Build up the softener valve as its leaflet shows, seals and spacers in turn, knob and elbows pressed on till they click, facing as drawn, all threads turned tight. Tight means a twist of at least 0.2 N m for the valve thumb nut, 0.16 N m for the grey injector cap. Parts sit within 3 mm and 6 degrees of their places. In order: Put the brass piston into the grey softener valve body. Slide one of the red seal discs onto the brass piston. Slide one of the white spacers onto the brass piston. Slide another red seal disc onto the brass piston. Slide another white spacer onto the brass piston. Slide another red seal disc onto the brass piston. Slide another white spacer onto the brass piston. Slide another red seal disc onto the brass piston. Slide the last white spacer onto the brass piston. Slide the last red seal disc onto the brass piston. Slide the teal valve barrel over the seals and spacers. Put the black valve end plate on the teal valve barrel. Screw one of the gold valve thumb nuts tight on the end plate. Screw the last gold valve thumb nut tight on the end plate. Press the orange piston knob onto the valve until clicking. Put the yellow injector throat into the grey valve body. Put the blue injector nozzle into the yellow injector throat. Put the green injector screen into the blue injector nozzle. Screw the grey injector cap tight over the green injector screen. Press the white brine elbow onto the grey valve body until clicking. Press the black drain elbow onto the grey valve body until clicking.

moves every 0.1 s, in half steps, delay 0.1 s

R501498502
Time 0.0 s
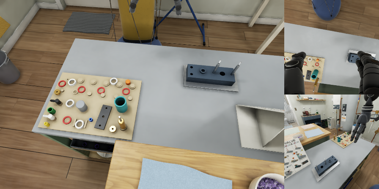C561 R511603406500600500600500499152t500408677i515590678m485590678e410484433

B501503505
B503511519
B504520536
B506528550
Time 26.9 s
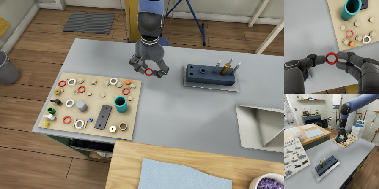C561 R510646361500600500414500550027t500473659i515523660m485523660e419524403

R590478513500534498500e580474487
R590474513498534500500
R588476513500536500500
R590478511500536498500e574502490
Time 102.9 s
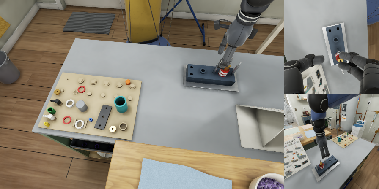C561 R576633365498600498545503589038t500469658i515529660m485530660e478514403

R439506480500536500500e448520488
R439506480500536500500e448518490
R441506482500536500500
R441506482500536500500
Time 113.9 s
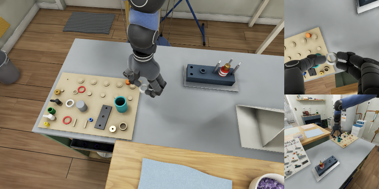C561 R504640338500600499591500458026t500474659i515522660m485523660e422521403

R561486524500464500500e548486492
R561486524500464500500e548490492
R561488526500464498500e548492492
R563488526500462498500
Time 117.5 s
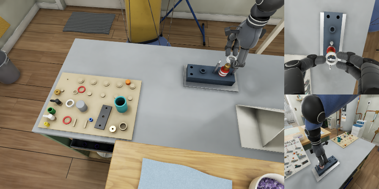C561 R593642372500600500512500599026t500474658i515522660m485524661e498510410

R500508504
hold
hold
hold
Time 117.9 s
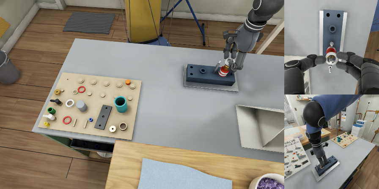C561 R593643372501600500512500599026t500474658i515522660m485524661e498511409

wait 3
R500504502498500504500
R500510500494500506500
R502516502
R500518502
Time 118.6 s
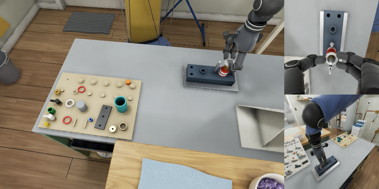C561 R593645372498600497512503599026t500474658i515522660m485524661e501512410

R500526502
R500530500
R500528502
R502520502
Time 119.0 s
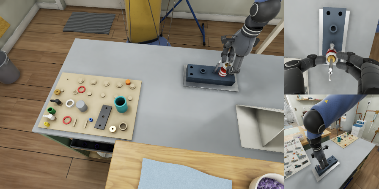C561 R593652372498600497512503599026t500474658i515522660m485524661e501516409

R502508502
hold
R500496504
hold
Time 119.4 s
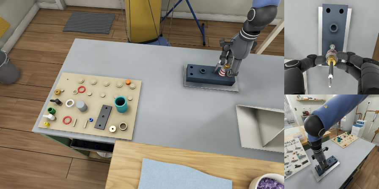C561 R593654372498600497512503599026t500474658i515522660m485524661e502517409

Rt500504498i500497498m500497499
Rt500501499i500499499m500499499
Rt500499500i500501500m500501500
R502498502500498500500t500498500i500502500m500502500
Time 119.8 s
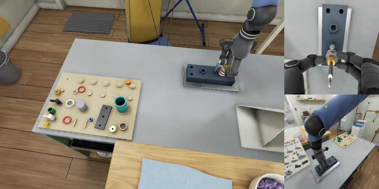C561 R593654372498600497512503599027t500474658i515522660m485524661e502517409

R502496502t500496500i500504500m500504500
R500488502t500496500i500507500m500505500
R500478502
R500460502
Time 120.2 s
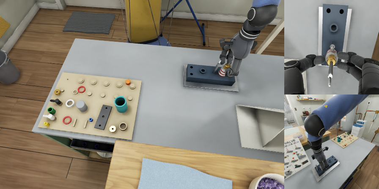C561 R593652372498600497511503599035t500470658i515527660m485528661e501516409

R498444504i500501500e500466510
R490432502500504500500
R476428501500508500500
R452442498500516500500
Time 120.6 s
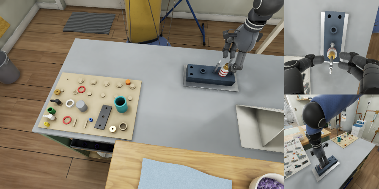C561 R591640372498600497514503599037t500469658i515529660m485529661e496506410

R434460496500522500500
R416482495502528500500
R404498493502532500500e415502481
R400510493500534500500e411508481
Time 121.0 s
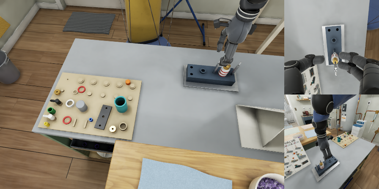C561 R575633370499600497531503595037t500469658i515529660m485529661e478503407

R400512495500534500500e409512483
R400514493500534500500e410514487
R400512493500534500500
R400512493502534500500
